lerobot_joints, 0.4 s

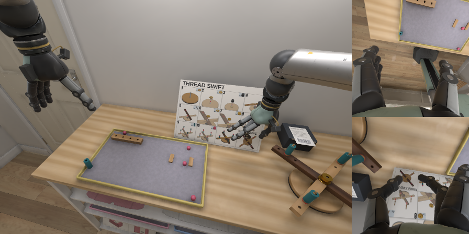R joints 115 31 -124 79 -74 25 38, 618 -262 147, 0 0 -100, -14 99 1, 33, tips 0 -26 145, 23 100 132, 0 25 146, -23 103 129. L joints -15 143 25 102 -76 49 -141, 470 366 355, 0 0 -100, 0 -100 0, 126, tips 0 76 145, 23 -74 147, 0 -74 147, -23 -74 147. Torso joints 726. Base. Camera 140 10 613, 77 9 -64, 11 -99 0
{"right_j1.pos": 115.4, "right_j2.pos": 30.7, "right_j3.pos": -123.8, "right_j4.pos": 79.3, "right_j5.pos": -74.0, "right_j6.pos": 25.2, "right_j7.pos": 37.9, "right_grip.pos": 26, "right_thumb_x.pos": 0.0, "right_thumb_y.pos": -26.2, "right_thumb_z.pos": 144.8, "right_index_x.pos": 23.0, "right_index_y.pos": 99.7, "right_index_z.pos": 131.8, "right_middle_x.pos": 0.0, "right_middle_y.pos": 24.6, "right_middle_z.pos": 146.2, "right_ring_x.pos": -23.0, "right_ring_y.pos": 102.6, "right_ring_z.pos": 129.2, "left_j1.pos": -14.9, "left_j2.pos": 143.4, "left_j3.pos": 24.9, "left_j4.pos": 102.5, "left_j5.pos": -75.9, "left_j6.pos": 49.4, "left_j7.pos": -141.5, "left_grip.pos": 100, "left_thumb_x.pos": 0.0, "left_thumb_y.pos": 75.7, "left_thumb_z.pos": 144.9, "left_index_x.pos": 23.0, "left_index_y.pos": -74.1, "left_index_z.pos": 146.5, "left_middle_x.pos": 0.0, "left_middle_y.pos": -74.1, "left_middle_z.pos": 146.5, "left_ring_x.pos": -23.0, "left_ring_y.pos": -74.1, "left_ring_z.pos": 146.5, "t1.pos": 725.8, "forward.pos": 0.0, "left.pos": 0.0, "turn_left.pos": 0.0}

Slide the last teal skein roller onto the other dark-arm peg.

{"right_j1.pos": 113.8, "right_j2.pos": 27.7, "right_j3.pos": -120.4, "right_j4.pos": 80.9, "right_j5.pos": -74.4, "right_j6.pos": 23.4, "right_j7.pos": 46.0, "right_grip.pos": 26, "right_thumb_x.pos": 0.0, "right_thumb_y.pos": -26.1, "right_thumb_z.pos": 144.9, "right_index_x.pos": 23.0, "right_index_y.pos": 103.7, "right_index_z.pos": 128.8, "right_middle_x.pos": 0.0, "right_middle_y.pos": 24.5, "right_middle_z.pos": 146.3, "right_ring_x.pos": -23.0, "right_ring_y.pos": 101.6, "right_ring_z.pos": 129.6, "left_j1.pos": -14.8, "left_j2.pos": 143.4, "left_j3.pos": 24.9, "left_j4.pos": 102.5, "left_j5.pos": -75.9, "left_j6.pos": 49.4, "left_j7.pos": -141.4, "left_grip.pos": 100, "left_thumb_x.pos": 0.0, "left_thumb_y.pos": 75.7, "left_thumb_z.pos": 144.9, "left_index_x.pos": 23.0, "left_index_y.pos": -74.1, "left_index_z.pos": 146.5, "left_middle_x.pos": 0.0, "left_middle_y.pos": -74.1, "left_middle_z.pos": 146.5, "left_ring_x.pos": -23.0, "left_ring_y.pos": -74.1, "left_ring_z.pos": 146.5, "t1.pos": 725.8, "forward.pos": 0.0, "left.pos": -0.1, "turn_left.pos": 0.0}
